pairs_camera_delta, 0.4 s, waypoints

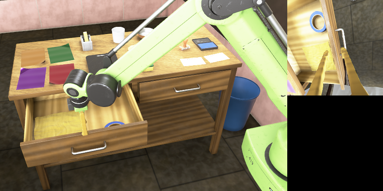R -241 126 1189, -6 65 75, 26 74 -62, 40. Camera 999, 1 -80 -61

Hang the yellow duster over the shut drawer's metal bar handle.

position x=-38 y=-34 z=+73 rotation rx=-10.1 ry=+1.5 rz=-2.0
